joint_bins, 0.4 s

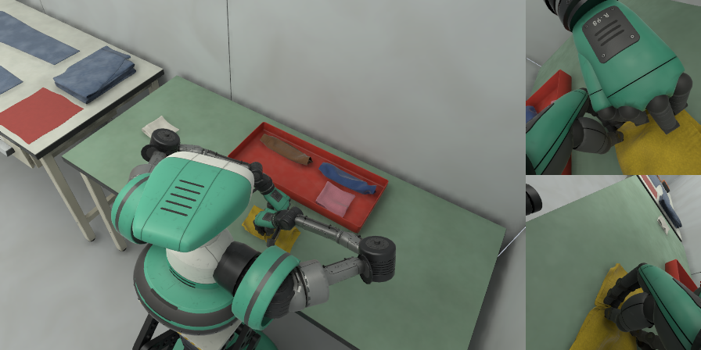R joints 93 39 -116 118 72 -28 -11, 360 15 17, 15 1 -99, -4 100 1, 0, tips 12 37 124, 22 52 125, 6 52 126, -10 42 57, -22 41 51. L joints 84 39 -102 99 99 -39 -38, 441 12 16, 2 -1 -100, -5 100 -1, 0, tips 15 -38 125, 24 -51 126, 7 -52 126, -10 -42 56, -22 -41 51. Torso joints 257. Base. Camera -324 -413 1274, 55 36 -76, 57 -82 3

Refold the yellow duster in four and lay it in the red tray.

130 129 129 130 129 126 129 0 128 128 128 128 128 128 128 128 128 127 129 127 128 128 128 130 129 129 131 128 126 130 0 128 128 128 128 128 128 128 128 128 128 128 128 128 128 128 128 128 128 128
